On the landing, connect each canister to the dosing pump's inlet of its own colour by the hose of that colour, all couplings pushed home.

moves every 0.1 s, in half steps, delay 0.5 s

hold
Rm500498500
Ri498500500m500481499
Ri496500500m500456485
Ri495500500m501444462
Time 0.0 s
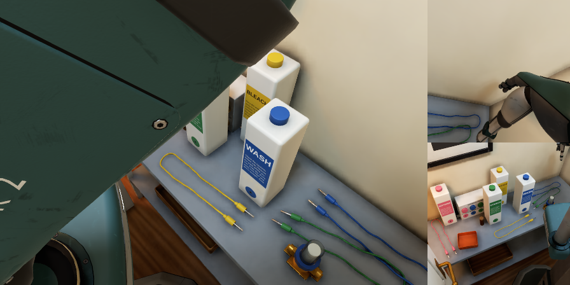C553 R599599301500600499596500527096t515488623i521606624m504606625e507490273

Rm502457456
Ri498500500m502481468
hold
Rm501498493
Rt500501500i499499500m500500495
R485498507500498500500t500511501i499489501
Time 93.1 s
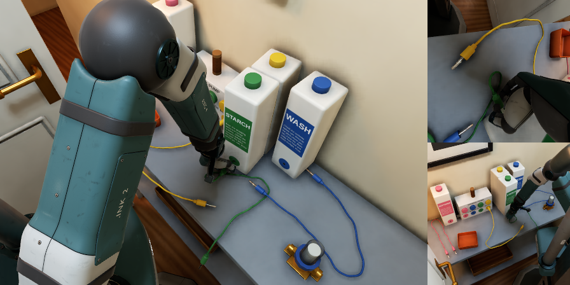C553 R506680357567574501434558548004t517533607i518558608m507546562e475543311

R503500505t499506497i502489493
R501498509501504502500
R499498513502508503500
R495500515502510503500
R495500518504512502500t499509495i503487491
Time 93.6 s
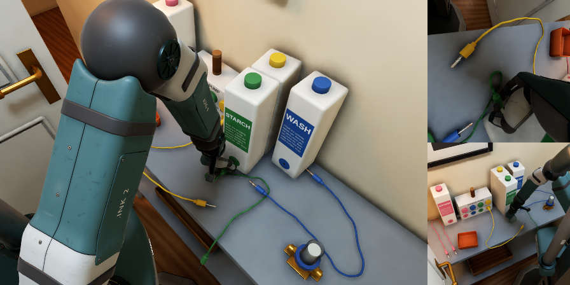C553 R507680357567574501434559548004t518533606i518558608m507546562e476543312

R496498519505512504500t499512493i504485490
R499498520504510502500t499515491i504483488
R502498518503506501500t499517490i504482487
R508496516t499520488i505480485
R511496514t499520487i505479484
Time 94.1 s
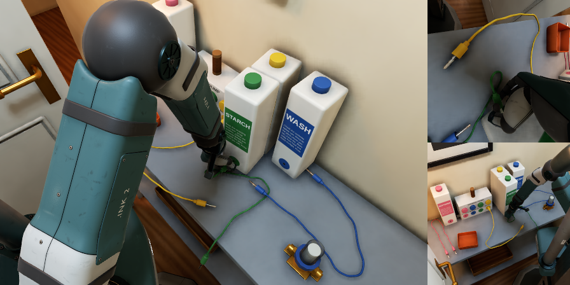C553 R507680359565576498436557552004t519532607i518558607m507546563e475544312

R513498516t499520488
R515498516
R516496514500502500500
hold
hold
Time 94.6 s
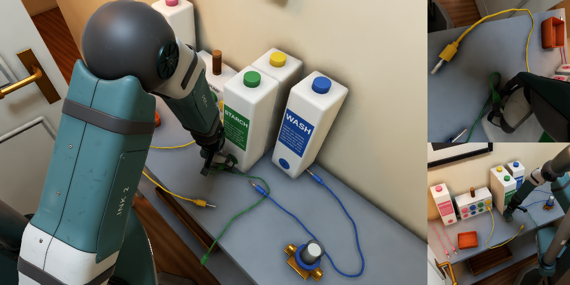C553 R506680362564577496438555557003t520533606i519558607m507546563e475545313

R506496506
hold
hold
hold
hold
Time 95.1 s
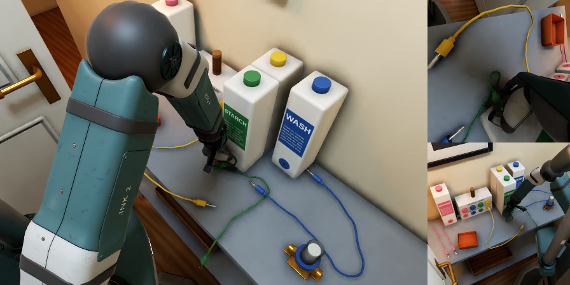C553 R507680363564577495439555557003t519534606i519558608m507546563e476545314

R502498503t499517490i504479484
R500498500t499512493i503484489
Rt500504498i501494497
Rt500499500i499501500
Rt500496501i499503500
Rt500494501i499505500
Rt499493500i499507499m500499505
Rt499497500m500498507
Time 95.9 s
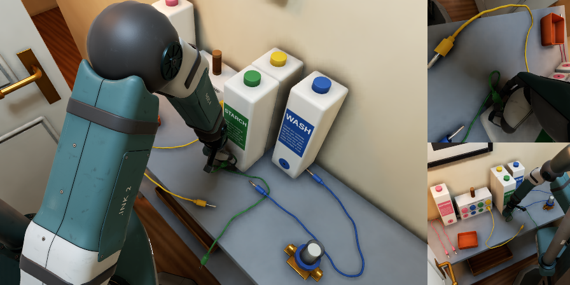C553 R508680363564577495439555557003t518534606i519558608m507546563e476545314

Ri499503500m500498507
R497500499t500501500m499500506
R488500489503502501500t500501500i500499500m499500504
R477500479506504501500t500503500i500498500m500500504
R473502472506506501500t500505498i501495498m500500501
